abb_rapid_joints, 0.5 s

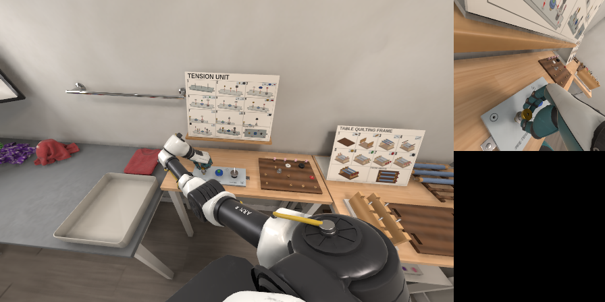R joints 51 -5 37 -38 -100 110, 579 -283 869, 1 0 -100, -30 -95 0, 19, tips 14 28 125, 24 62 126, 6 62 126, -10 41 57, -22 41 52. Torso joints 375. Base. Head -37 41. Camera 71 -53 1483, 59 -45 -67, -60 -80 1
MoveAbsJ [50.9,-5.3,37.4,-38.3,-100.1,109.6], vmax, fine, tool0;
g_MoveTo 18.6;
Set_thumb [14.3,28.5,124.5];
Set_index [24.1,61.9,125.6];
Set_middle [6.3,62.4,126.1];
Set_ring [-9.6,41.3,56.7];
Set_little [-21.8,41.1,51.6];
Set_torso [374.7];
Set_base [0.0,0.0,0.0];
Set_head [-36.8,41.2];

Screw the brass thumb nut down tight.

MoveAbsJ [40.9,-5.6,55.4,-41.3,-92.8,85.5], vmax, fine, tool0;
g_MoveTo 31.0;
Set_thumb [15.1,23.9,124.4];
Set_index [24.1,70.0,125.6];
Set_middle [6.3,69.7,125.0];
Set_ring [-9.6,40.3,62.4];
Set_little [-20.8,38.9,56.7];
Set_base [0.2,0.1,0.0];
